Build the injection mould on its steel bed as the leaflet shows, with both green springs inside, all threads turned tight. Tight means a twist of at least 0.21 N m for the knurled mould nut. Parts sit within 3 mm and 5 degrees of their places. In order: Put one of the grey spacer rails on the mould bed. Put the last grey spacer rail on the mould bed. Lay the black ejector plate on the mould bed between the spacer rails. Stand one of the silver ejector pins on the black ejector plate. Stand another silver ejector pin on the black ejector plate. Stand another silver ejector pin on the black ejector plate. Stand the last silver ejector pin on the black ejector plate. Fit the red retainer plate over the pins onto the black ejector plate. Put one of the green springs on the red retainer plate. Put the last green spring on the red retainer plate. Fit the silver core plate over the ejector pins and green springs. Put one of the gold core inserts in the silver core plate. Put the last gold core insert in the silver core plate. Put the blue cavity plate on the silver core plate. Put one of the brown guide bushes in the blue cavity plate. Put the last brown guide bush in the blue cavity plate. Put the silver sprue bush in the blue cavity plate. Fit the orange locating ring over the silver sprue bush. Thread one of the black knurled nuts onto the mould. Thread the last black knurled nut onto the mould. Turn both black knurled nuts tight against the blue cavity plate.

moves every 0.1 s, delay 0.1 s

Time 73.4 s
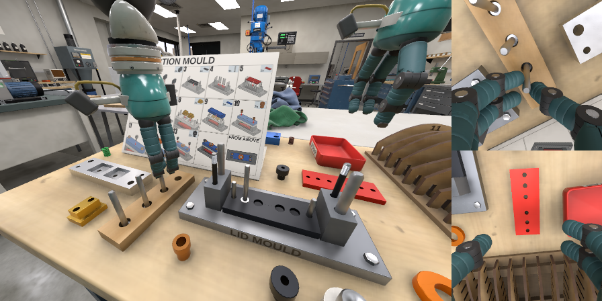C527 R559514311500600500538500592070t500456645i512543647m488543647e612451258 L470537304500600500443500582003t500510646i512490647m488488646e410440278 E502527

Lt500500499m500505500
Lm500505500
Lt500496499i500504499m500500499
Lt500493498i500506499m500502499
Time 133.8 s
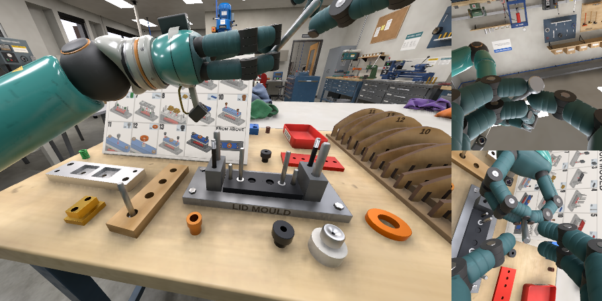C528 R521487298444566550490435575022t500480645i512519646m488519646e620473243 L513493302599486496501482598001t500511629i512492631m488494630e404530259 E508528

hold
hold
Rt500504500i500496500m500496500
Rt500505500
Rt500505500i500495500m500495500
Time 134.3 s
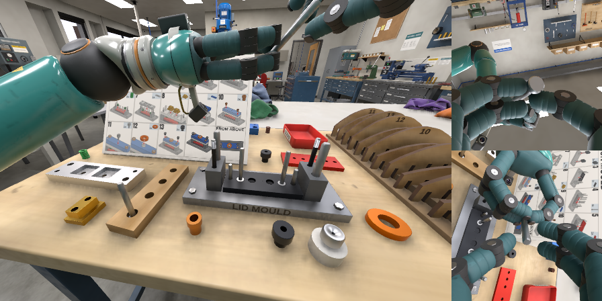C528 R521488298444566550490434575017t500483645i512517646m488516646e620473243 L513493302599486496501482598001t500511629i512492631m488494630e404530259 E508528

Rt500505500i500495500m500495500
Rt500505500i500495500m500495500
Rt500505500i500495500m500495500
Rt500505500i500495500m500495500
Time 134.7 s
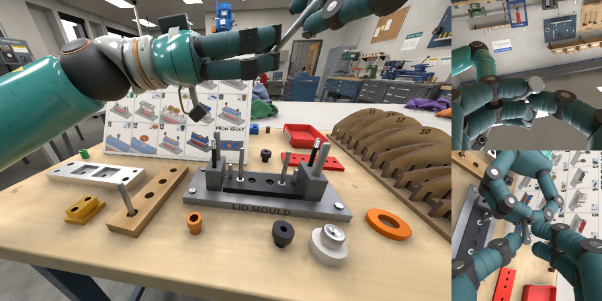C528 R521488298444566550490434575006t500488645i512511647m488511647e620473243 L513493302599486496501482598001t500511629i512492631m488494630e404530259 E508528

Rt500505500i500495500m500495500
Rt500501500i500498500m500495500
Rt500502499i500498499m500499499
Rt500505498i500496498m500498499
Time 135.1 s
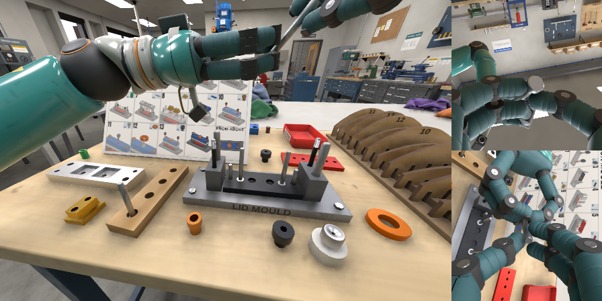C528 R521488298444566550490434575001t500490646i512510647m488506646e620473243 L513493302599486496501482598000t500511629i512492631m488494630e404530259 E508528

Rt500508496i500494497m500497498
hold
Rt500507497i500492497m500497499
Rm500498499
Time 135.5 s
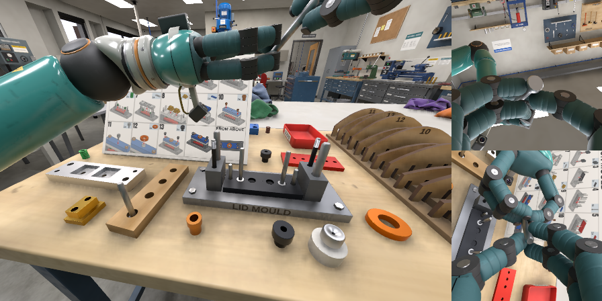C528 R521488298444566550490434575000t500493645i512510647m488504645e620473243 L513492302599486496501482598000t500511629i512492631m488494630e404530259 E508528

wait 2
Lt500499500i500501499
Lt500501500i500501500
Lt500502500i500498500m500498500
Lt500503500i500497500m500497500
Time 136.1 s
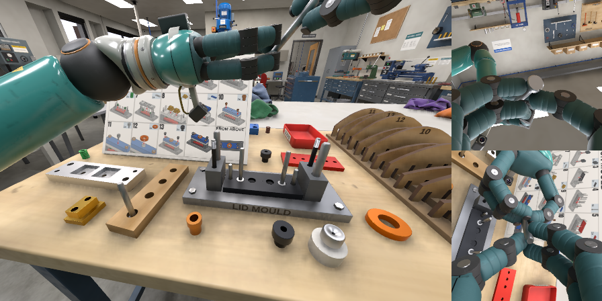C528 R521488298444566550490434575000t500493645i512510647m488503645e620473243 L513493302599486496501482598002t500511629i512492631m488494630e404530259 E508528

Lt500504500i500495500m500495500
Lt500510500i500489500m500488500
Lt500511501i500487500m500486500
hold
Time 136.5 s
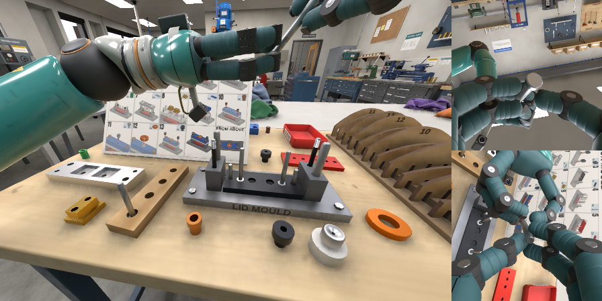C528 R521488298444566550490434575000t500493645i512510647m488503645e620473243 L513493302599486496501482598020t500520629i512483631m488484630e404530259 E508528

hold
Lt500501500
hold
hold
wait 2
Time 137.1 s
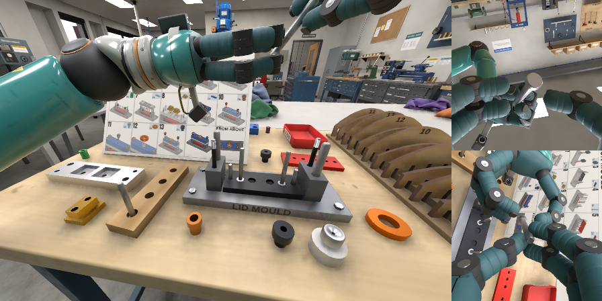C528 R521488298444566550490434575000t500493645i512510647m488503645e620473243 L513493302599486496501482598030t500524630i512477631m488478630e404530259 E508528

L499500500
hold
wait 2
L495501500
L485502501
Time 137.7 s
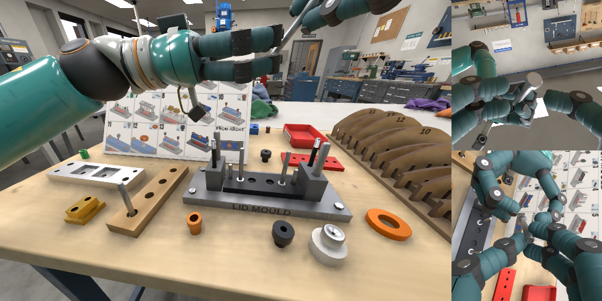C528 R521488298444566550490434575000t500493645i512510647m488503645e620473243 L513493302599486496502482598030t500524630i512477631m488478630e403530258 E508528

L475503501
L469504501
Rt500505498i500491496 L470504501
L474504501
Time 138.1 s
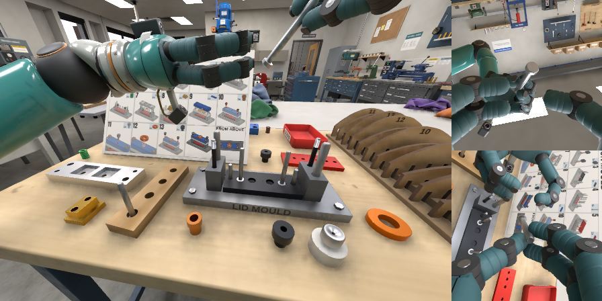C528 R521488298444566550490434575000t500493645i512510647m488503645e620473243 L502494302599486496501482598030t500524630i512477631m488478630e397530253 E508528

L483502501
L493501501
hold
hold
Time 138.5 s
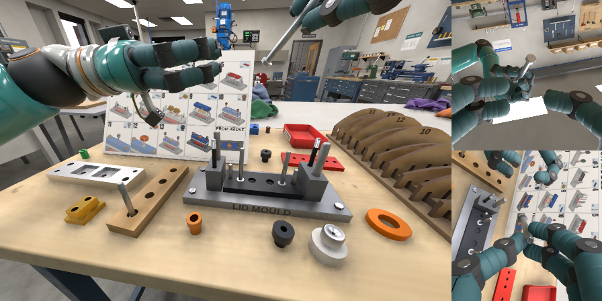C528 R521488298444566550490434575000t500492645i512509647m488503645e620473243 L496495303599486496501482598030t500524630i512477631m488478630e395530251 E508528

hold
R500500500 Lt500502502i500498502m500497503
Lt500512510i500488510m500487511
Lt500531517i500469517m500468517
Lt500541514i500461514m500461514
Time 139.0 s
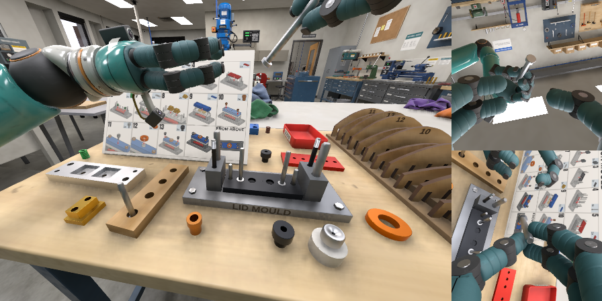C528 R521488298444566550490434575000t500492645i512509647m488503645e620473243 L496495303599486496501482598054t500535640i512465641m488465641e395530251 E508528

Lt500538506i500465507m500465507
hold
Lt500512498i500487498m500488498
hold
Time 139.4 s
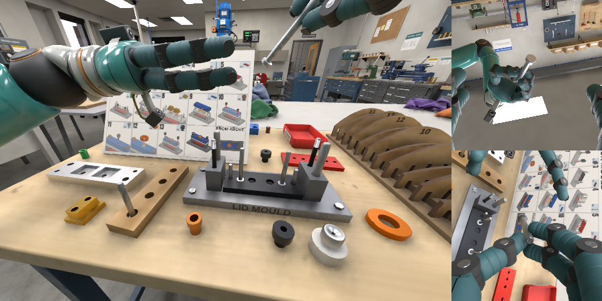C528 R521488298444566550490434575000t500492645i512509647m488503645e620473243 L496495303599486496501482598126t500573646i512430648m488430648e395530251 E508528

Li500496499m500496499
L498500499501500502500t500489500i500508500m500507500
L494501498504500505500t500487500i500512500m500512500
L490501497507500509500i500512500
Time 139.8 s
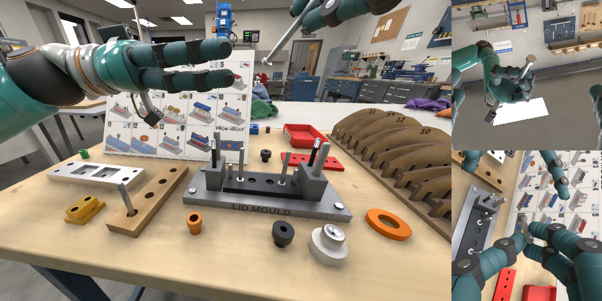C528 R521488298444566550490434575000t500492645i512509647m488503645e620473243 L495495302599490496502479598116t500566646i512434647m488434647e393528251 E508528

L488501496509500513500t500492499i500510499m500510499e481480505
L486500496510500515500t500494500i500511500m500511500e479476506
L485501496511501516500t500494500i500511500m500512500
R499501501498501500500 L485502496511501516500t500494500i500512500m500512500
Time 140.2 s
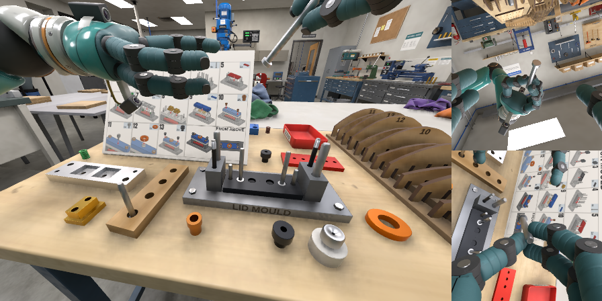C528 R521488298444566550490434575000t500492645i512509647m488503645e620473243 L489496301599512496508466594094t500558646i512447647m488447647e384519253 E508528

R498502501495503499500 L486501495510502516500t500493500i500512500m500512500
R497503502491505498500 L486501495510503516500t500493500i500512500m500512500
R496504503489507498500 L486501495511503516500t500492500i500512500m500512500
R496504503488508497500 L486501495510504516500t500492500i500512500m500512500
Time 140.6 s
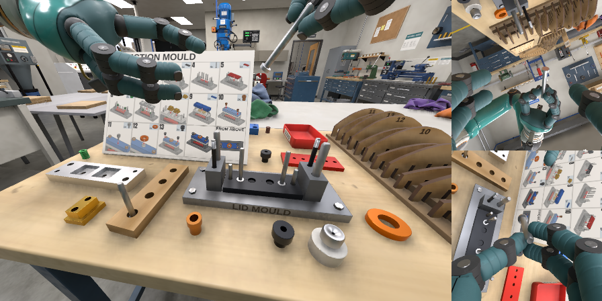C528 R520489298449573546494444582000t500492645i512509647m488503645e616471248 L483498298593535496521455587072t500550646i512460647m488461647e377506256 E508528

R496504503488508497500 L486501495510505516500t500491500i500512500m500512500
R496504503488508497500 L486501496509505516500t500491500i500512500m500512500
R496505503489508497500 L487501496509505516500t500490500i500505500m500505500
R496505503489509496500 L487501495509506516500t500488500i500505500m500505500
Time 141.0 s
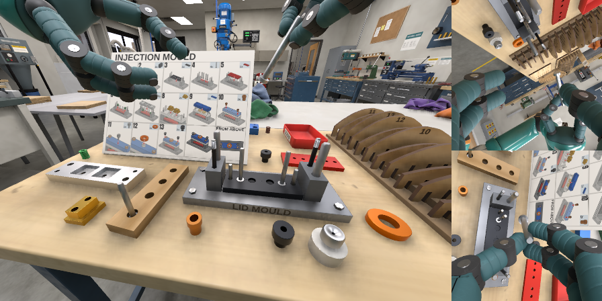C528 R518491300457582538502459591000t500492645i512509647m488503645e610468255 L477499296582557496538450578049t500539646i512473647m488473647e373495259 E508528

R496504503489509496500 L486502495508507516500t500488500i500503500
R496504503489509496500 L486501495508507516500t500498500i500502500m500502500
R495505503490510496500 L487501495508507516500t500497499i500505499m500505499
R495505503490510496500 L487502495507508516500t500496500i500501500m500501500
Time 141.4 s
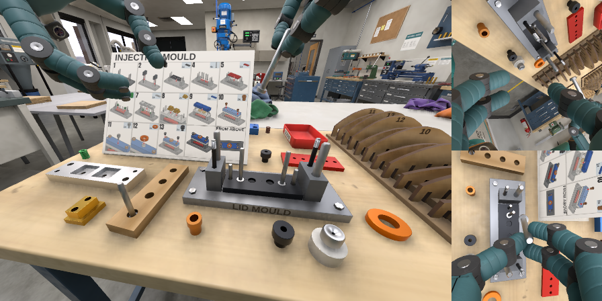C528 R516494301467590529514474596000t500492645i512509647m488503645e603465261 L471500294566575497557452567039t500531646i512476647m488476647e373485262 E508528

R496504503490510495500 L487502495506508516500t500496499i500502499m500502499
R496504503491510495500 L488502495506508516500t500493499i500503499m500503499
R496505503491510495500 L488502495506509516500t500499500i500499500m500499500
R496505503491510495500 L487502495505509516500t500497500i500502500m500501500
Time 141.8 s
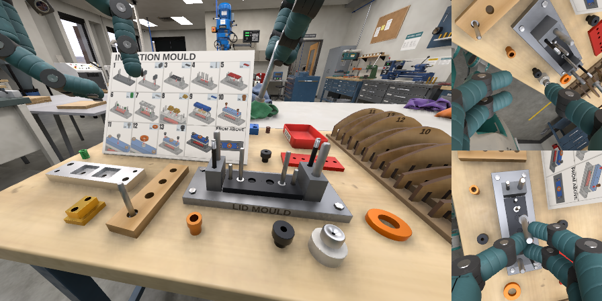C528 R515496302478595520527486595000t500492645i512509647m488503645e595462266 L465501292546589498575462554030t500525645i512478646m488479646e375479266 E508528

R496505504491510494500 L487502495504509516500t500500501i500498501m500497501
R495505503492510494500 L487502495504510516500
R495505503492510494500 L488502495503510516500
R496505503492510493500 L488502495503510516500m500499500e510483510
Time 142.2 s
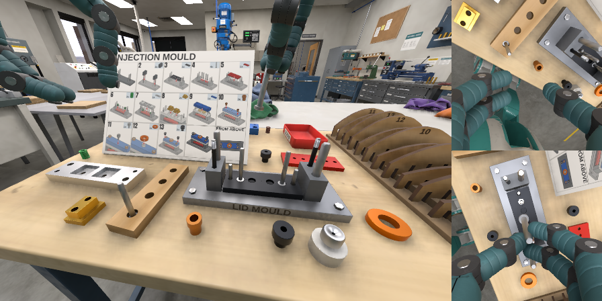C528 R513498303489599510540496591000t500492645i512509647m488503645e587460270 L458503290523597499589480540032t500525646i512477647m488476647e379474271 E508528

R496505503493510493500 L489503495502510516500i500499500e508478508
R496504503494510494500 L489502496501508514500e507480506
R497503502495508495500e487492504 L492501497501506511500e506486505
R498503501497505497500 L495501499501504507500e504491503
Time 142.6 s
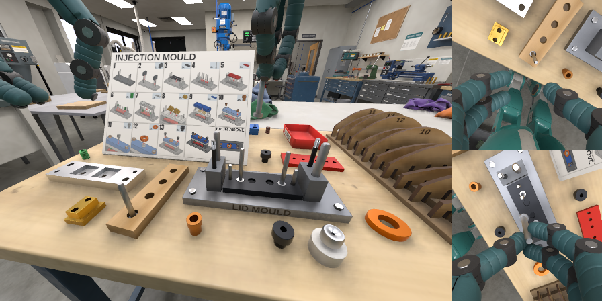C528 R512500304499600501553500585000t500492645i512509647m488503645e579458273 L453504288502600500596498528032t500525646i512476647m488476647e382466273 E508528

L498501499
hold
hold
hold
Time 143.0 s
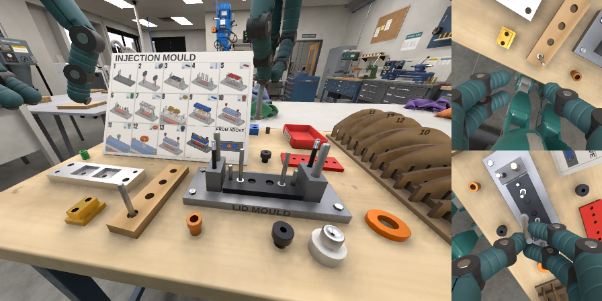C528 R512501304500600500554500584000t500492645i512509647m488503645e578457273 L453504288500600500596500527032t500525646i512476647m488476647e382465274 E508528

R500509500503500499500
R500521499506500498500
R500532499507500498500
R500537499505500499500
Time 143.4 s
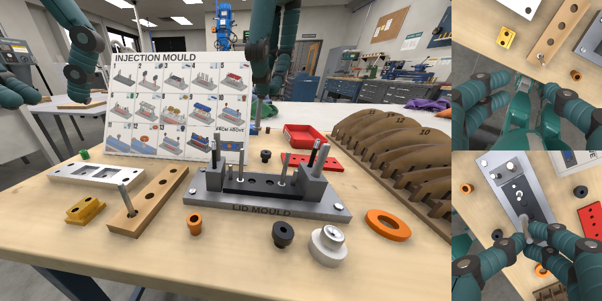C528 R512509304502600507554493584000t500492645i512509647m488503645e580461273 L453504288500600500596500527032t500525646i512476647m488476647e382465274 E508528

R500539499503500500500
R500537500502500500500
R500531500
R500523500
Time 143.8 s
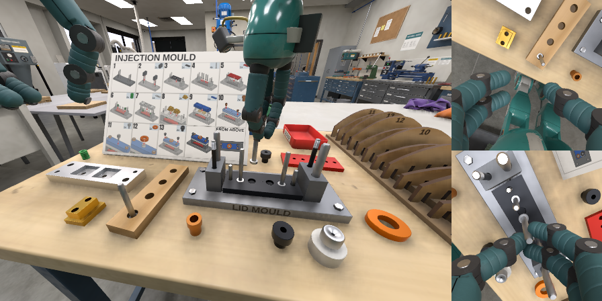C528 R512524304502599510554490584000t500492645i512509647m488503645e581469272 L453504288500600500596500527032t500525646i512476647m488476647e382465274 E508528

R500513500
hold
hold
hold
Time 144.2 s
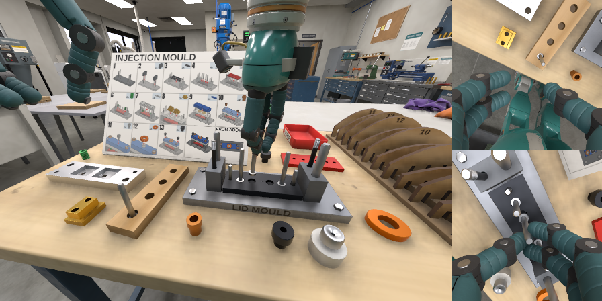C528 R512527304502599510554490584000t500492645i512509647m488503645e581471272 L453504288500600500596500527032t500525646i512476647m488476647e382465274 E508528

R500504500
R500509500
R500509500
R500506500
R500505500
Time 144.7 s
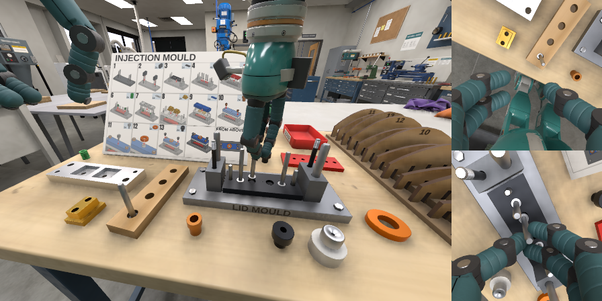C528 R512530304502599510554490584000t500492645i512509647m488503645e581473272 L453504288500600500596500527032t500525646i512476647m488476647e382465274 E508528

R500505500
hold
hold
hold
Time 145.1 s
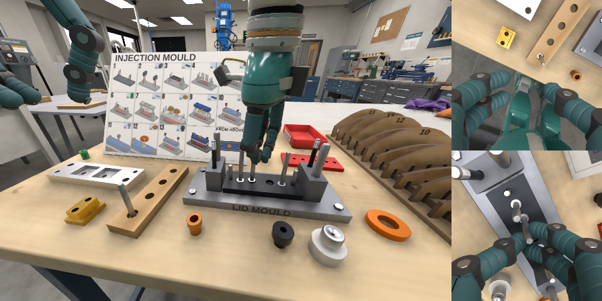C528 R512532304502599510554490584000t500492645i512509647m488503645e581473272 L453504288500600500596500527032t500525646i512476647m488476647e382465274 E508528

R500501500t500502499i500495498 L501500500500504500500t500495500i500505500m500505500e500495500
R500503500t500499500i500499500m500499500 L502500500500509500500e500490499
Rt500498500i500502500m500502500 L503500500500513500500t500499500i500501500m500501500
R500498500t500498500i500503500m500503500 L504499500500516500500t500495498i500503499m500503499
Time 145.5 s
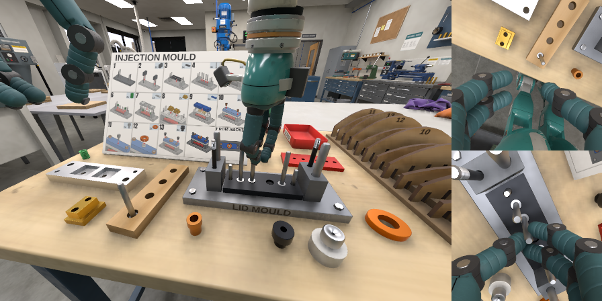C528 R512533304502599510554490584000t500491645i512510647m488503645e581474272 L453504288500600500598500518025t500521646i512480647m488480647e382463273 E508528

R500489499t500497500i500504500m500505500 L504501500499518500500t500499500i500501500m500501500e502496502
R501475500t500492500i500508500m500510501 L504500500500518500500e501491500
R503462502t500484500i500515500m500519502 L504499499500518500500e502494501
R507457505500498500500t500477500i500522500m500526502 L504500499500518500500
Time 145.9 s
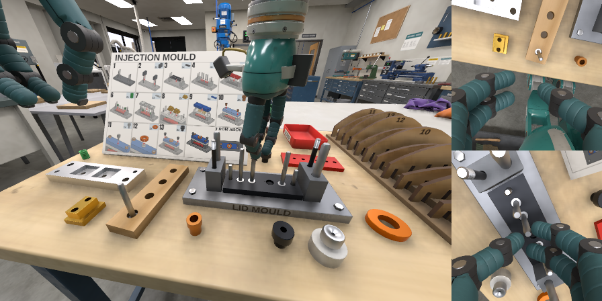C528 R512525304502599510554490584010t500486646i512515647m488510645e581468272 L455504288500600500600500492022t500520645i512481647m488480646e384461274 E508528

R521469515498494499500t500473500i500526500m500529501 L504501500500518500500
R535484525497491499500i500519500m500522500 L504500500500518500500
R542495529497490500500 L505500500500518500500
R544499530497489500500 L505500500500518500500
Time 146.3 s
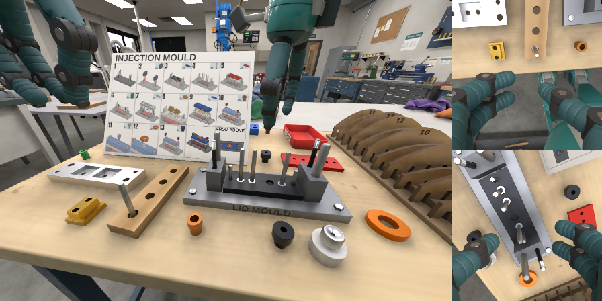C528 R523514311502600507546492589064t500459646i512541647m488539647e588464270 L457504288500600500594500465023t500520646i512481647m488480646e385462276 E508528

R544499531497489500500 L504500499500518500500
R543500531497489500500 L503500499500518500500
R542500530498489500500 L504500500500518500500e502495502
R540500527498489500500 L504501500500518500500e501491501
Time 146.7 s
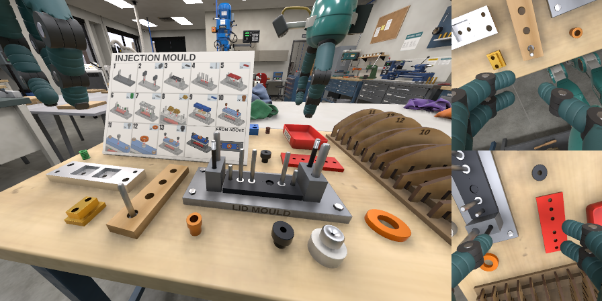C528 R541514324500600502531498595069t500456646i512543647m488542646e592464268 L459504287500600500581500441023t500520646i512481647m488480646e387462277 E508528

R532500522498491500500 L504509500500518500500e501498501
R522500516499494499500 L504520499500517500500
R511500508500497499500 L503534499499513500500
R503500502 L501543500500508500500
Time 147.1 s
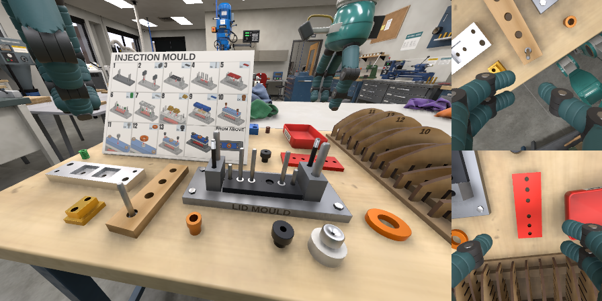C528 R554514332500600499520501598069t500456646i512543647m488542646e591463268 L460510287500600500563500422023t500520646i512481647m488481646e387465278 E508528

L500538500
L500527500500501500500
L500514500
hold
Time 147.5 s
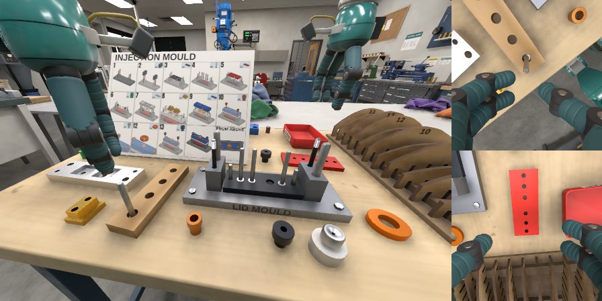C528 R554514333500600500519500598069t500456646i512543647m488542646e591463268 L461524287500600500559500419023t500520646i512481647m488481646e387472278 E508528

hold
hold
L499509500
L498517499
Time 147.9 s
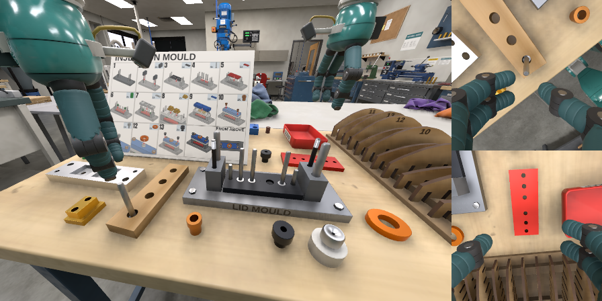C528 R554514333500600500519500598069t500456646i512543647m488542646e591463268 L460526287500600500559500419023t500520646i512481647m488481646e387473278 E508528

L498521499
L499520500
L500518500
L500514500
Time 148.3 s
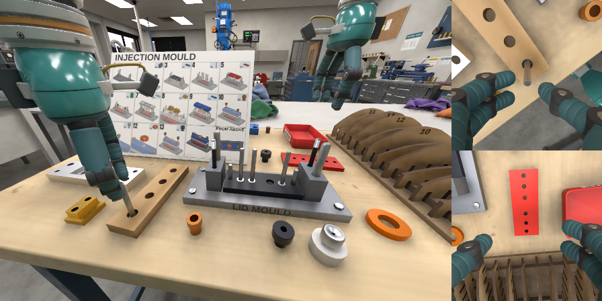C528 R554514333500600500519500598069t500456646i512543647m488542646e591463268 L460535287500600500559500419023t500520646i512481647m488481646e386477277 E508528

L500507500
L500502500
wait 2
Lt500495500i500504500m500504500
Li500505500m500505500
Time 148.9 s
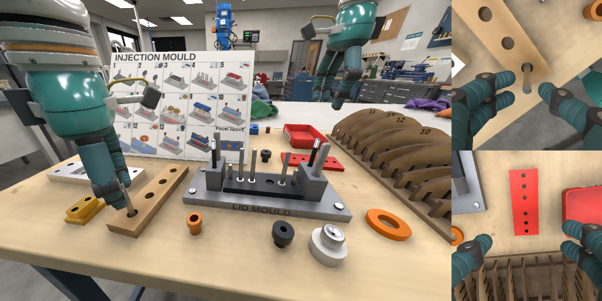C528 R554514333500600500519500598069t500456646i512543647m488542646e591463268 L460537287500600500559500419021t500519646i512481647m488481647e386478277 E508528

Lt500494500i500505500
Lt500494500i500505500m500505500
Lt500495500i500505500m500505500
Lt500495500i500505500m500505500
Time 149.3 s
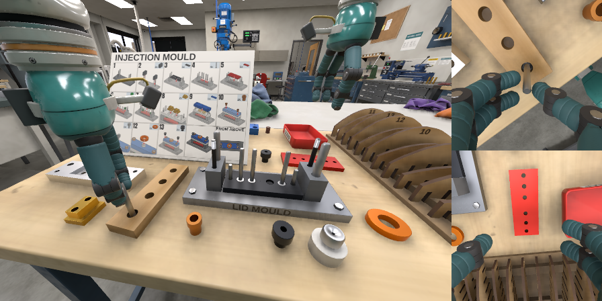C528 R554514333500600500519500598069t500456646i512543647m488542646e591463268 L460537287500600500559500419008t500512646i512487647m488487647e386478277 E508528

Lt500494500i500505500m500505500
Lt500495500i500505500m500505500
Lt500499500i500501500m500505500
Lm500505500
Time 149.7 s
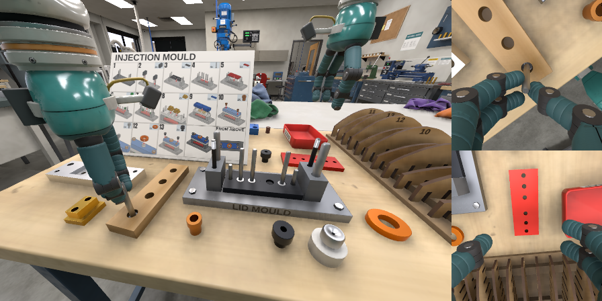C528 R554514333500600500519500598069t500456646i512543647m488542646e591463268 L460536287500600500559500419000t500509646i512490648m488492647e386478277 E508528

Lt500495498i500505498m500501499
Lt500491496i500507497m500502498
L500498500t500490496i500508497m500503498
L500490500
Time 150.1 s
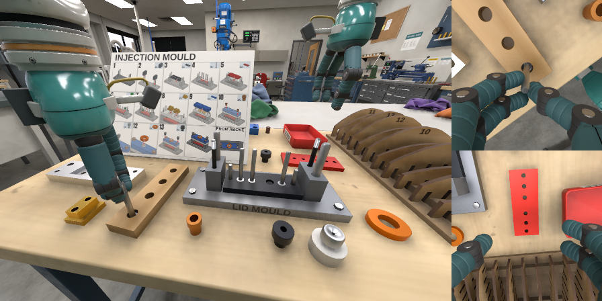C528 R554514333500600500519500598069t500456646i512543647m488542646e591463268 L460536287500600500559500419000t500507645i512490647m488495645e386478277 E508528

L500478500t500493497i500509497
L500465500
L501457500500501500500i500510496
L506451502500503500500
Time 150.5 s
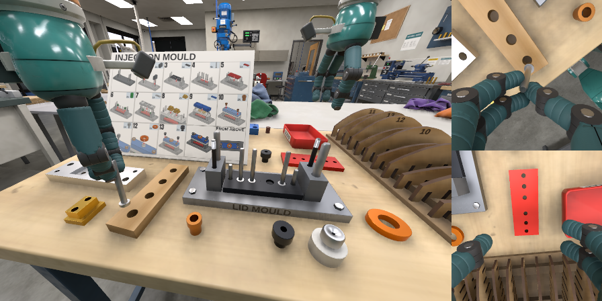C528 R554514333500600500519500598069t500456646i512543647m488542646e591463268 L460523287500600500559500419000t500506645i512490648m488496645e386471277 E508528

L513450504500506499500e514473510
L526459507500511499500e526479517
L536473510501516499500e536487521
L541484512501519499500e538485520
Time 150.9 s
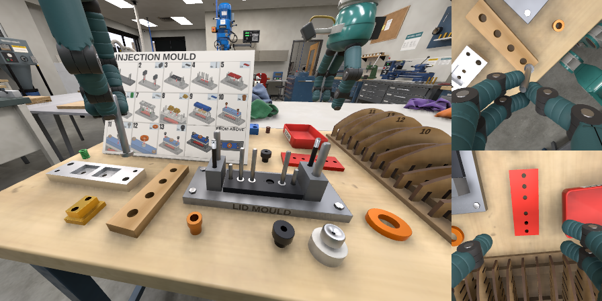C528 R554514333500600500519500598069t500456646i512543647m488542646e591463268 L470505290501600501545500411000t500506645i512490647m488496645e397462284 E508528

L541491512501519500500e538488517
R500500500 L541496512502520499500e539496515
L541498511502520499500e538500513
L541501511502519499500
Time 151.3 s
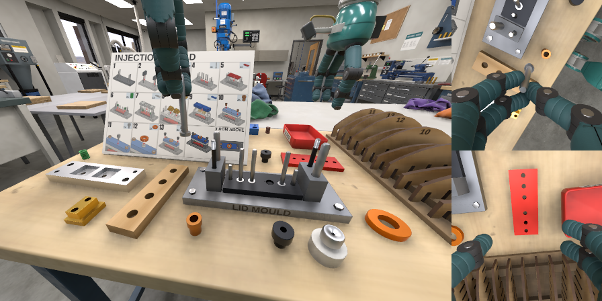C528 R554514333500600500519500598069t500456646i512543647m488542646e591463268 L488503295502600502517502401000t500506645i512490647m488496645e413459291 E508528

L541500512502519499500
L540499512502519499500
L540500512502519499500
L540502511502519499500
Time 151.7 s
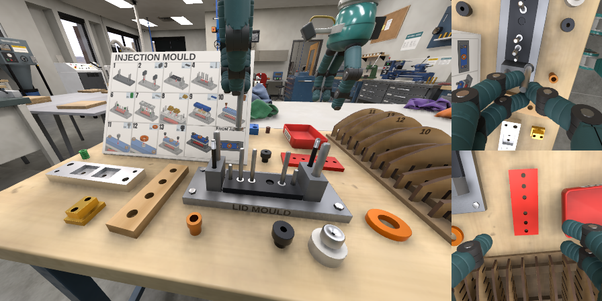C528 R554514333500600500519500598069t500456646i512543647m488542646e591463268 L506503300504600503488504401000t500506645i512490647m488496645e430460294 E508528

L537507511502518499500
L526520508502512499500
L514533504502506499500
L504539501501503500500
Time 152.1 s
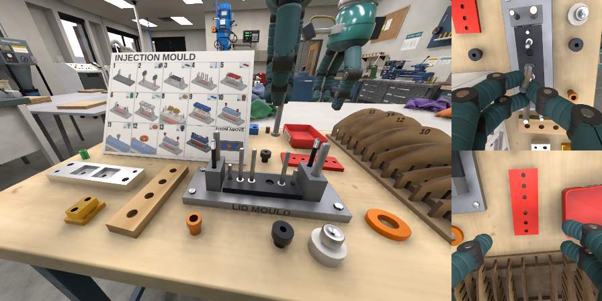C528 R554514333500600500519500598069t500456646i512543647m488542646e591463268 L518511303506600505470506405000t500506645i512490647m488496645e441464294 E508528

L500538501
L500534500
L500527499
L500515500
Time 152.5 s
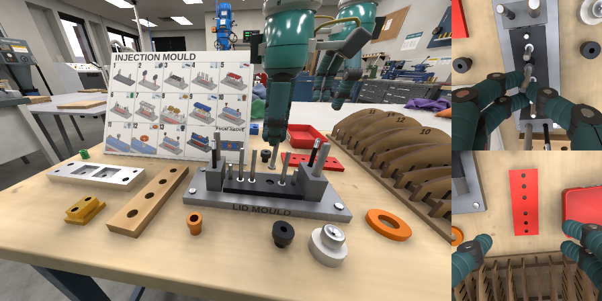C528 R554514333500600500519500598069t500456646i512543647m488542646e591463268 L518525304506600505469506405000t500506645i512490647m488496645e440472294 E508528

hold
L500500500
hold
L500501500500498500500
L500504500500492500500
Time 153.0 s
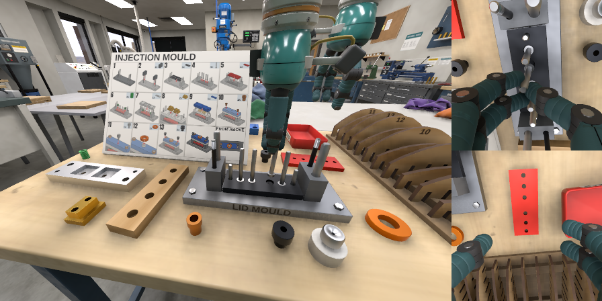C528 R554514333500600500519500598069t500456646i512543647m488542646e591463268 L518527304506600505469506405000t500506645i512490647m488496645e440472294 E508528

L500508499500487500500
L500508499500490500500
L500506499
L500505500t500495498i500511495
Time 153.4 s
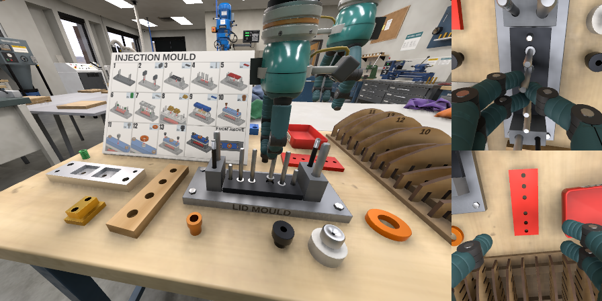C528 R554514333500600500519500598069t500456646i512543647m488542646e591463268 L518530303505600505482506402000t500506645i512490647m488496645e441474294 E508528

L500505500
hold
L500501500
hold
